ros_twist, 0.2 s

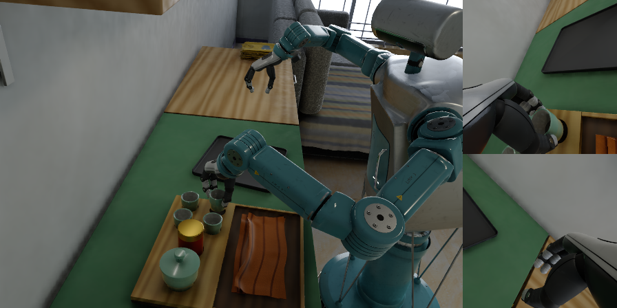R 530 -280 151, 0 0 -100, 100 0 0, 39, tips 15 20 125, 21 74 125, 4 74 125. L 609 255 68, 0 0 -100, -67 74 1, 36, tips 15 -20 124, 21 -71 125, 4 -71 125. Base. Camera 539 1007 659, 5 -85 -52, -99 -10 6

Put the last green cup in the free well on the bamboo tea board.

right_twist: {linear: {x: 0.000, y: 0.000, z: 0.000}, angular: {x: 0.00, y: 0.00, z: 0.00}}
right_gripper: {position: 0.039}
right_thumb: {thumb_x: 0.000, thumb_y: 0.000, thumb_z: 0.000}
right_index: {index_x: 0.000, index_y: 0.000, index_z: 0.000}
right_middle: {middle_x: 0.000, middle_y: 0.000, middle_z: 0.000}
left_twist: {linear: {x: 0.000, y: -0.004, z: 0.000}, angular: {x: -0.04, y: -0.01, z: 0.00}}
left_gripper: {position: 0.021}
left_thumb: {thumb_x: 0.000, thumb_y: 0.000, thumb_z: 0.000}
left_index: {index_x: 0.000, index_y: 0.000, index_z: 0.000}
left_middle: {middle_x: 0.000, middle_y: 0.000, middle_z: 0.000}
cmd_vel: {linear: {x: 0.000, y: 0.000}, angular: {z: 0.00}}
